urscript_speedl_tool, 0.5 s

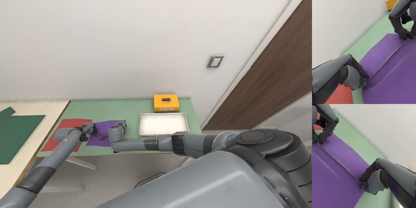R -252 721 330, 0 100 0, -19 0 98, 0, tips 17 39 124, 24 53 125, 6 53 124, -13 40 61. L -449 721 321, 0 100 0, -11 0 -99, 0, tips 16 -37 125, 24 -51 125, 6 -51 125, -13 -41 62. Base. Camera 739, 0 77 63, 100 0 0

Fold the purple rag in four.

speedl(in_tool([0.002, 0.001, -0.059, 0.00, 0.00, 0.00]), a=5) # right
rq_move(255) # right
set_thumb([0.000, 0.000, 0.000]) # right
set_index([0.000, 0.000, 0.000]) # right
set_middle([0.000, 0.000, 0.000]) # right
set_ring([0.000, 0.002, -0.007]) # right
speedl(in_tool([0.000, 0.000, -0.058, 0.00, 0.00, 0.00]), a=5) # left
rq_move(255) # left
set_thumb([0.000, 0.000, 0.000]) # left
set_index([0.000, 0.000, 0.000]) # left
set_middle([0.000, 0.000, 0.000]) # left
set_ring([0.000, -0.002, -0.009]) # left
set_base([0.000, 0.000, 0.000])
